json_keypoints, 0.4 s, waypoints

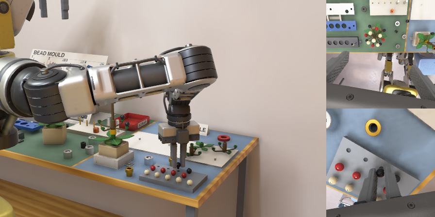R 470 -203 34, 0 0 -100, 85 -52 0, 14. L 400 280 442, 0 0 -100, 0 -100 0, 110. Base. Camera -400 -930 527, 71 65 -28, 67 -74 0
{"right": {"points": [470.1, -202.7, 153.7, 455.6, -193.6, 33.7, 484.8, -211.5, 33.7]}, "left": {"points": [400.1, 279.5, 561.8, 400.1, 214.6, 441.8, 400.1, 344.6, 441.8]}, "base": [0.0, 0.0, 0.000]}

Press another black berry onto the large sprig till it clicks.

{"right": {"points": [440.2, -148.8, 212.5, 427.9, -139.3, 92.4, 453.3, -157.6, 92.5]}, "left": {"points": [399.7, 279.7, 561.9, 399.8, 214.8, 441.9, 399.8, 344.8, 441.9]}, "base": [0.1, 0.1, 0.000]}
